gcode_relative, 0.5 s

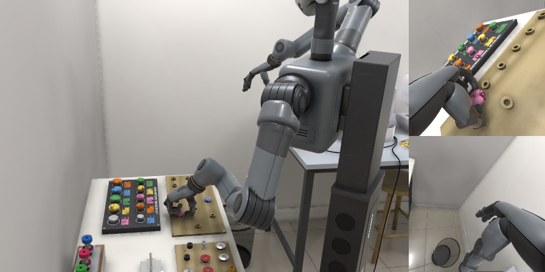R 444 -414 306, 0 0 -100, 100 0 0, 96, tips 17 -13 122, 29 106 123, 6 107 125, -18 107 121. L 417 209 2, 0 0 -100, -92 -38 0, 18, tips 17 -22 107, 26 -70 109, 6 -44 73, -13 -40 64. Base. Camera -337 1243 818, 50 -78 -37, -84 -54 2

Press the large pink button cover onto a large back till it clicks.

T2 G91 G1 X19.8 Y22.7 Z50.6 A0.0 B0.0 C0.0 S3.2
T2 M100 (thumb) -0.2 -2.5 0.4
T2 M100 (index) 0.0 3.3 -0.6
T2 M100 (middle) 0.0 -0.1 -4.3
T2 M100 (ring) -0.1 -1.3 -3.4
